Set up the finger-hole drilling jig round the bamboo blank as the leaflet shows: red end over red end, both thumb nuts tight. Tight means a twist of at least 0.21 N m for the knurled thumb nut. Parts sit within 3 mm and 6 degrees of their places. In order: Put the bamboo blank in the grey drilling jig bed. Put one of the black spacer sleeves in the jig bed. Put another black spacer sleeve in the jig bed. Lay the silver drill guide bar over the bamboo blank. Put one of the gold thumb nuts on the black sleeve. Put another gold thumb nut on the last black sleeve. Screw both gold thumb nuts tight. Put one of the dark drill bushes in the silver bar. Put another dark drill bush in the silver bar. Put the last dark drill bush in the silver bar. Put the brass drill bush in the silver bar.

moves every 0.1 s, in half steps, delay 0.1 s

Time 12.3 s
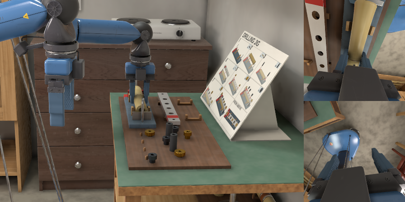C517 R456585495500600500498500400094e378541506 L494622639500600500401500489035e421549610

hold
L500504500500500500511
hold
hold
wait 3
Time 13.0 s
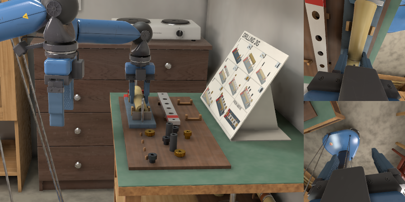C517 R456585496500600500498500400094e378541506 L494623639500600500401500489046e421549610

L498486499
L497464500
L501444496
L505430486
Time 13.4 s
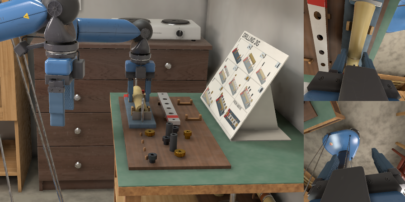C517 R456585496500600500498500400094e378541506 L494618639500600500401500489046e420549610

L511434466
L521452439500498500500
L529470418
L533486405
